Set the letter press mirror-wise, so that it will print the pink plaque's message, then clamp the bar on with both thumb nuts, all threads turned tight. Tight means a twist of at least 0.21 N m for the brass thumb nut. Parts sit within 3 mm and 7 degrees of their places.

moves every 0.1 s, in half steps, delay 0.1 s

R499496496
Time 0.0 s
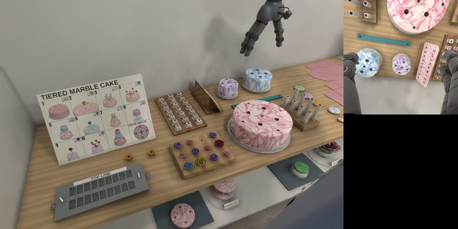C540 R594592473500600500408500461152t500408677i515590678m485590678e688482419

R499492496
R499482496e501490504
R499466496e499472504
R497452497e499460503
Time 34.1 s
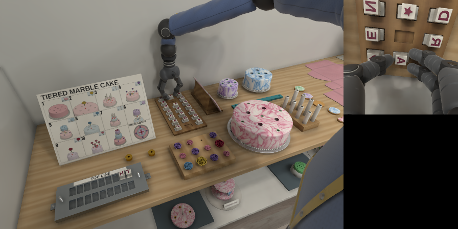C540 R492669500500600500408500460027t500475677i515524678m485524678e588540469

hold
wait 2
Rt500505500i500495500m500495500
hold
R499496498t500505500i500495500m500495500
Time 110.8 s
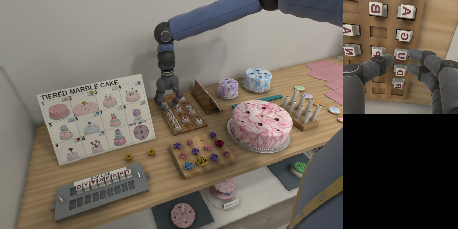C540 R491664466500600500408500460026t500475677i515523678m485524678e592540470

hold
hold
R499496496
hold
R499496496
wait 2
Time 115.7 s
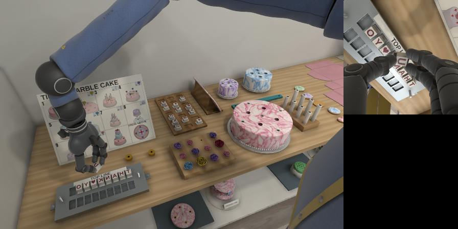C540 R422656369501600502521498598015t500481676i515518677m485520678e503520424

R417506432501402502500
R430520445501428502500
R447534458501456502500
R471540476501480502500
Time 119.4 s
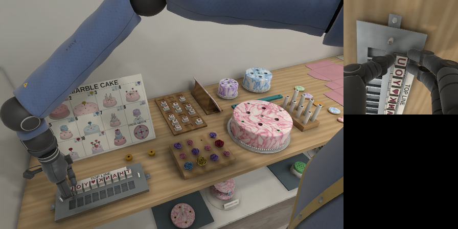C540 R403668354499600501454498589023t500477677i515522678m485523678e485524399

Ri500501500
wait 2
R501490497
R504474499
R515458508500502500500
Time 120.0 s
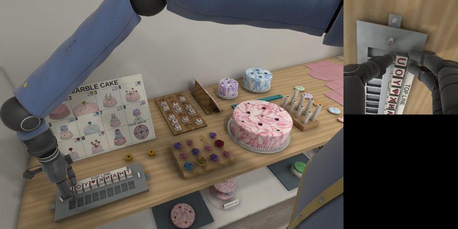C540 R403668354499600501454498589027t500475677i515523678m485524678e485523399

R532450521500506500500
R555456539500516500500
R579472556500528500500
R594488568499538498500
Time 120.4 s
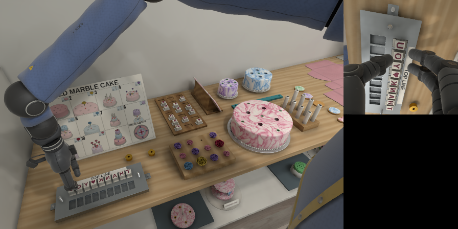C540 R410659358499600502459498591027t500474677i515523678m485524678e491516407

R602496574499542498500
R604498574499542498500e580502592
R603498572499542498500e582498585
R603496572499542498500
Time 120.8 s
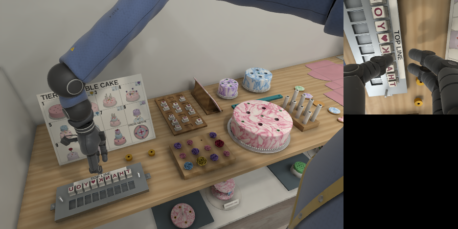C540 R431658374499600502486498599027t500474677i515523678m485524678e507515427

R604498574499542498500
R604498575499542498500
R604498574499542498500
R604498574499542498500
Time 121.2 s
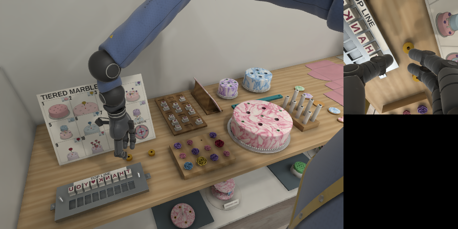C540 R453658391500600501518499598027t500474677i515523678m485524678e527515445

R604498574500542500500e610502561
R604498574500542500500
R601496572499542498500
R601496572499542498500
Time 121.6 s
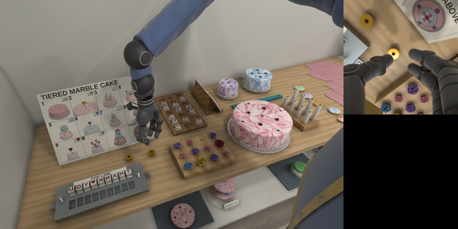C540 R475658407499600501547500588027t500474677i515523678m485524678e552515459

R602496574501542497500e620504539
R602498574502540499500e622502532
R602498574500540500500e631506527
R603498572500542500500e635510521
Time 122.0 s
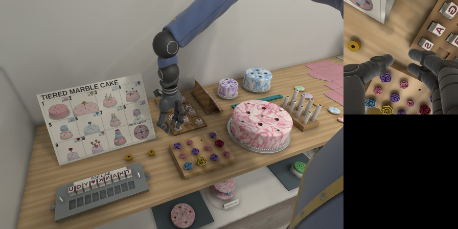C540 R497658424500600501572500570027t500474677i515523678m485524678e578516467

R601496572499542498500e631508514
R591500565499534498500e625530508
R580510558501524497500e613544503
R562520543502514499500e580532499
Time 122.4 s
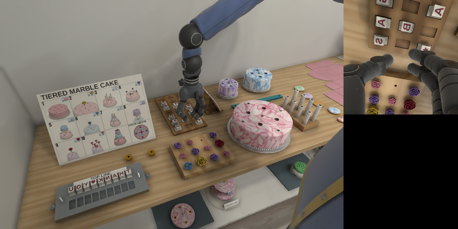C540 R518658439500600500589500546027t500474677i515523678m485524678e607519471

R538526527e544520498
R519522513502502499500
hold
R499498498
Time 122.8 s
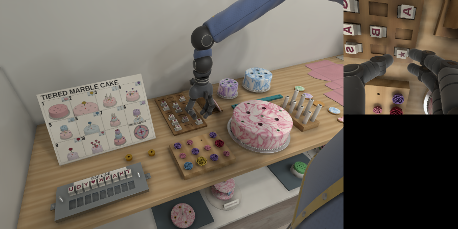C540 R527663447500600500592500540027t500474677i515523678m485524678e618524471

hold
hold
hold
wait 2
R499496496
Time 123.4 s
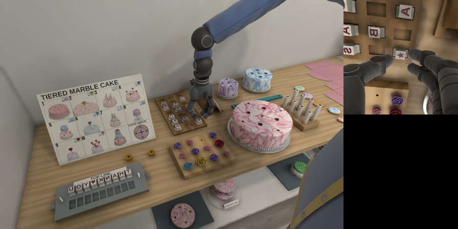C540 R527664447500600500592500540027t500474677i515523678m485524678e618524471

hold
R499496496
hold
hold
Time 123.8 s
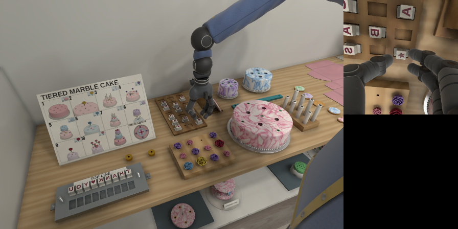C540 R527663447500600501592500540027t500474677i515523678m485524678e618524471

R499508498
R500518500499500503500
R500522500
R502518499
R501514497
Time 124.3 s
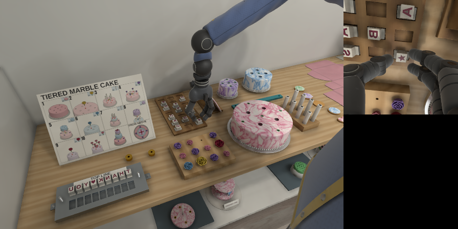C540 R527667447499600500592501540027t500474677i515523678m485524678e618526471

R499508498e504514501
Re506516498
R501498497
hold
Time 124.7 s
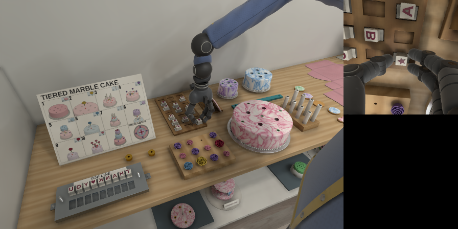C540 R527670447499600500592501540027t500474677i515523678m485524678e618529471

hold
Rt500505500i500496501m500495500
Rt500506500
R501498496t500506500i500495500m500495500
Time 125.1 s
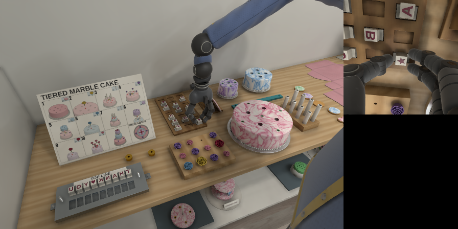C540 R527670447499600500592501540025t500476677i515523678m485523678e618529471

Rt500506500i500494500m500494500
Rt500502499i500498499m500499499
Rt500504498i500496498m500497498
Rt500507497i500495498m500495498
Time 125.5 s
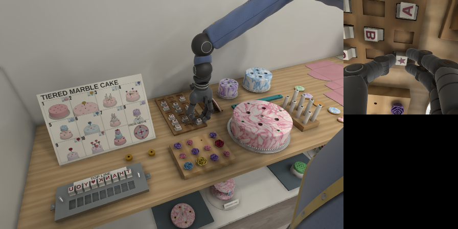C540 R527670447499600500592501540017t500480678i515519679m485520679e618529471

hold
hold
R499496498
hold
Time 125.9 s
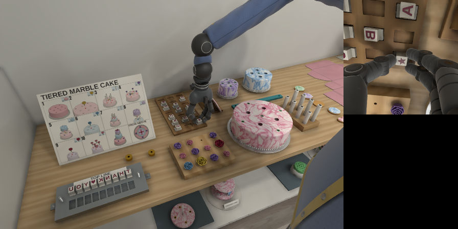C540 R527670447499600500592501540016t500481677i515519678m485520678e618529471

hold
R501494497
R501482496
R496464493
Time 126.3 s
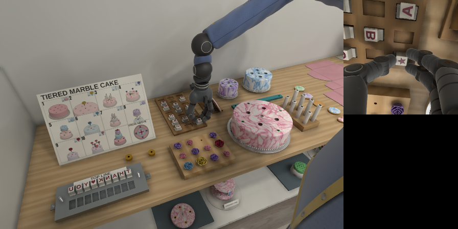C540 R527669447499600500592501540016t500481677i515519678m485520678e618529471

R487446485500502500500
R475438475500508500500
R451446453501518497500e446480503
R426462434501528497500e406482503
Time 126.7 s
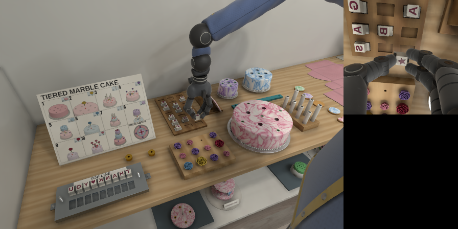C540 R523659443499600500593501536016t500481677i515519678m485520678e618525471

R409480420499534498500e382492498
R403492416499536498500
R406500413499536498500
R407496415500536500500
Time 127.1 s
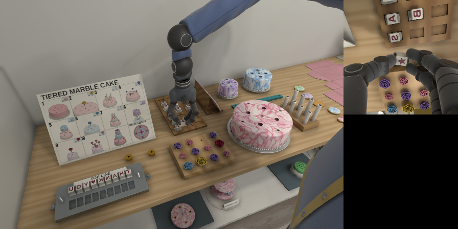C540 R504655427500600500599499512016t500481677i515519678m485520678e594523470

R407496415500538500500
R406496413500538500500
R405496413500536500500e381508465
R405498415500536500500e381508459
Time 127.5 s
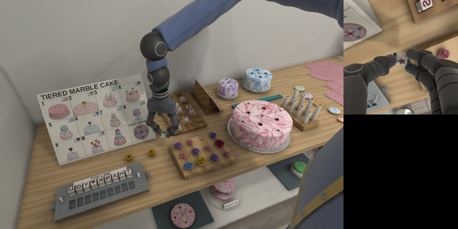C540 R484655409501600500599499485016t500481677i515519678m485520678e568527465

R405498415500536500500e388514454
R406498413500536500500e391518449
R405498413500536500500e395522444
R405494415501536502500e401520442
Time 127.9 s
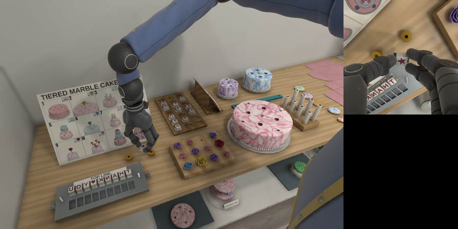C540 R463656391502600500591498459016t500481677i515519678m485520678e542529455

R405496415501536502500e406520438
R407502415500536500500e398496426
R403494416498536501500
R405498413501536502500e411500420
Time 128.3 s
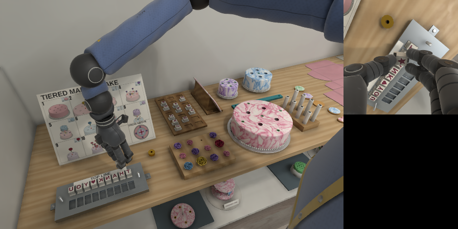C540 R442655373502600499577498436016t500481677i515519678m485520678e520530440

R409500414501536502500e409492414
R406496417501536502500e413484408
R408502418498536501500e423508411
R412502423499534503500e435526418
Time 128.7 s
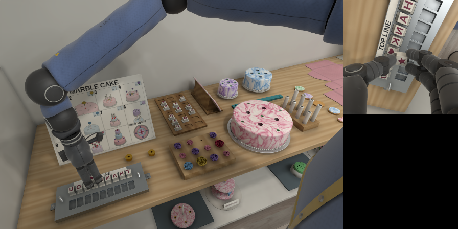C540 R422656355502600498557497418016t500481677i515519678m485520678e501528422

R433522436501524502500
R451536453501512502500
R472542473
R490536489
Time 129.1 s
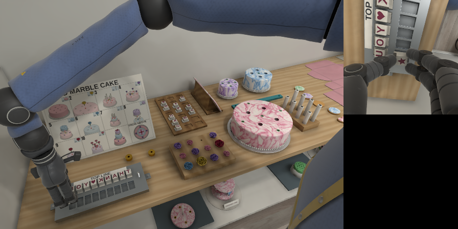C540 R408661343502600498544497410016t500481677i515519678m485520678e489534406

R499520498501500502500
hold
hold
hold
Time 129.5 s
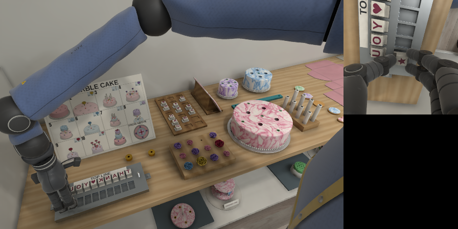C540 R408665343501600498544497410016t500481677i515519678m485520678e488538403

hold
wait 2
R503500497
hold
hold
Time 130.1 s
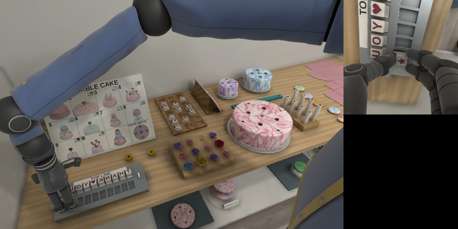C540 R408665343501600498544497410016t500481677i515519678m485520678e488538404

hold
R504500499501504502500
R506502498501508504500
R504502499501508504500
R501504497
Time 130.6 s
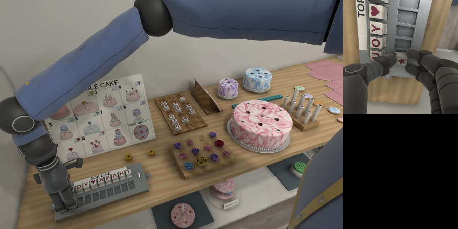C540 R408666343499600498541499409016t500481677i515519678m485520678e489539405

R501506496
R501508496
R501506497
R501506497
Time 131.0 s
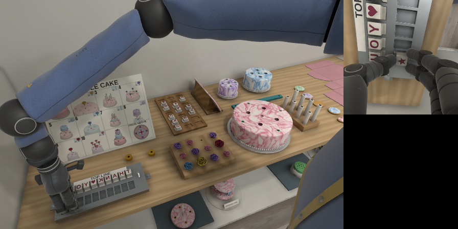C540 R408667343499600498540499408016t500481677i515519678m485520678e489540405

hold
hold
hold
R501498497t500504499i500496499m500496499
Rt500501500i500499500m500499500
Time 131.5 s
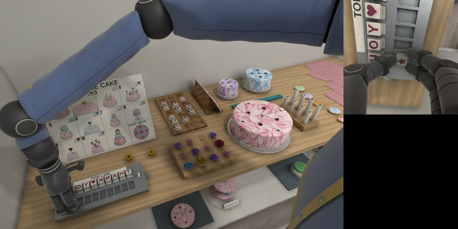C540 R408669343499600498540499408016t500481676i515519678m485520678e489541405

Rt500499500i500501500m500501500
Rt500498500i500502500m500502500
Rt500497500i500504500m500503500
Rt500496500i500505500m500504500
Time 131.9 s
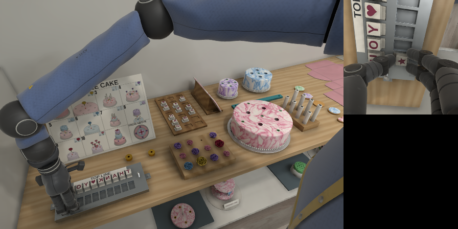C540 R408669343499600498540499408019t500479677i515520679m485521679e489541405

Rm500503500
hold
Ri500500499
hold
Rt500499500m500499500
